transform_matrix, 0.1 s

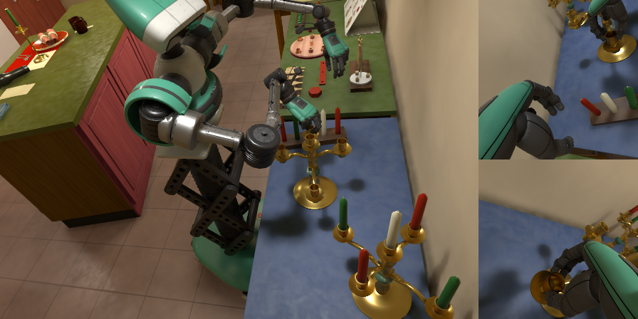R 398 63 202, 3 2 -100, 86 -51 2, 24, tips 16 26 124, 24 65 125, 6 65 125, -10 43 56, -22 41 51. L 479 307 275, 0 0 -100, -50 86 0, 42, tips 16 -18 124, 23 -75 125, 6 -75 125, -10 -40 66, -21 -39 60. Base. Camera 503 -862 1022, -29 65 -70, 96 20 -22
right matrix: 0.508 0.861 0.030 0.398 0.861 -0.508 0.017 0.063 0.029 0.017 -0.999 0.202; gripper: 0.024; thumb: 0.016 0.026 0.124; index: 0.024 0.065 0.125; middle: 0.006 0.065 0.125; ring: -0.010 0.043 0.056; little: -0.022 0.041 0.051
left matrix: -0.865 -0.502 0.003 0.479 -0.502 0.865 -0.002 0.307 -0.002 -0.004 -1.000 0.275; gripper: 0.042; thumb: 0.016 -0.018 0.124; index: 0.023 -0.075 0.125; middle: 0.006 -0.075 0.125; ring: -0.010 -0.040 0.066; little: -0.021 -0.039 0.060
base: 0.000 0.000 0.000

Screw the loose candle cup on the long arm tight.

right matrix: 0.460 0.887 0.023 0.399 0.887 -0.461 0.013 0.062 0.022 0.015 -1.000 0.202; index: 0.024 0.066 0.125; middle: 0.006 0.066 0.125; ring: -0.009 0.043 0.056; little: -0.021 0.041 0.051
left matrix: -0.865 -0.502 0.003 0.479 -0.502 0.865 -0.002 0.306 -0.002 -0.003 -1.000 0.275; index: 0.023 -0.076 0.125; ring: -0.010 -0.041 0.065
